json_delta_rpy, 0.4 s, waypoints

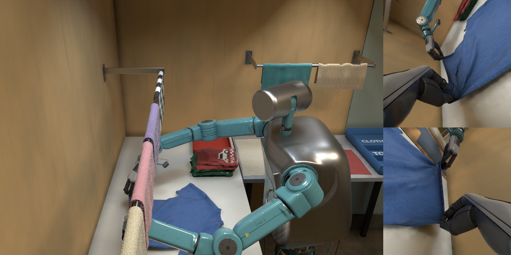R 726 -71 62, 31 0 -95, 42 89 14, 0, tips 16 42 123, 21 54 125, 4 53 124. L 695 193 64, 33 -10 -94, -19 97 -17, 0, tips 12 -43 124, 26 -46 124, 4 -54 126. Base. Camera 453 1142 986, 1 -89 -45, -100 -1 0

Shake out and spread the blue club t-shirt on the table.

{"right": {"position": {"x": 2.8, "y": -0.1, "z": -0.9}, "rotation": {"roll": 0.0, "pitch": -0.6, "yaw": -0.2}, "thumb": {"thumb_x": 1.8, "thumb_y": 14.9, "thumb_z": -6.1}, "index": {"index_x": -0.7, "index_y": -11.9, "index_z": -4.9}, "middle": {"middle_x": 0.1, "middle_y": -3.9, "middle_z": -2.0}}, "left": {"position": {"x": 2.2, "y": -0.2, "z": -1.0}, "rotation": {"roll": 0.1, "pitch": -0.1, "yaw": 0.0}, "thumb": {"thumb_x": 5.0, "thumb_y": -20.1, "thumb_z": -8.6}, "index": {"index_x": -5.8, "index_y": 10.5, "index_z": -5.2}, "middle": {"middle_x": 0.9, "middle_y": 9.8, "middle_z": -4.9}}}
